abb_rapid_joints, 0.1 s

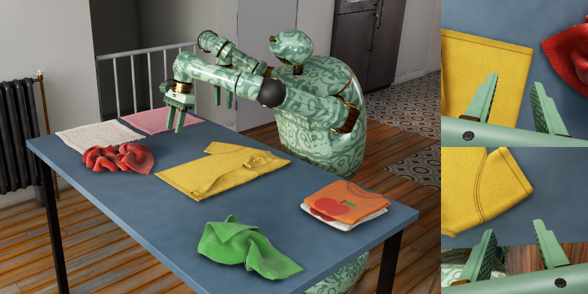R joints 146 33 -92 116 -93 113 -159, 435 -105 970, -1 0 -100, 43 -90 0, 45. L joints 134 7 -96 57 -120 114 27, 691 65 974, 25 7 -96, 26 -96 0, 40. Torso joints 119. Base. Camera 1166 1498 1553, -38 -84 -40, -91 41 0
T_ROB_R: MoveAbsJ [145.8,32.9,-92.2,116.0,-93.3,113.0,-159.2], vmax, fine, tool0;
T_ROB_R: g_MoveTo 45.1;
T_ROB_L: MoveAbsJ [134.4,7.1,-96.2,57.0,-120.2,114.1,26.6], vmax, fine, tool0;
T_ROB_L: g_MoveTo 40.3;
Set_torso [119.2];
Set_base [0.0,0.0,0.0];

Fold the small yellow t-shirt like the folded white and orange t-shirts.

T_ROB_R: MoveAbsJ [145.1,32.9,-92.6,116.3,-93.8,112.3,-159.4], vmax, fine, tool0;
T_ROB_R: g_MoveTo 40.1;
T_ROB_L: MoveAbsJ [133.7,7.0,-96.3,56.9,-120.4,113.5,26.9], vmax, fine, tool0;
T_ROB_L: g_MoveTo 32.3;
